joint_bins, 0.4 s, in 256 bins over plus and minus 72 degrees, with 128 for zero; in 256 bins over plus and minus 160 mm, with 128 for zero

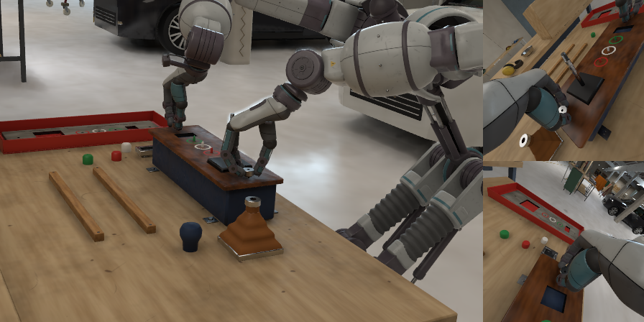R joints 140 18 -112 99 -91 106 -23, 717 -40 124, 1 0 -100, 16 -99 0, 16, tips 21 37 153, 30 72 155, 6 75 154. L joints 2 107 22 125 75 -41 35, 639 355 123, 0 1 -100, -95 32 0, 15, tips 22 -37 153, 30 -73 155, 5 -74 153. Torso joints 347. Base. Camera 1107 1714 606, -30 -90 -31, -95 30 6

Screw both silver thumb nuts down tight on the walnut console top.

124 125 130 114 148 136 160 2 128 128 128 128 128 128 128 128 128 115 125 142 116 177 127 47 2 128 128 128 128 128 128 128 128 128 129 128 128 128
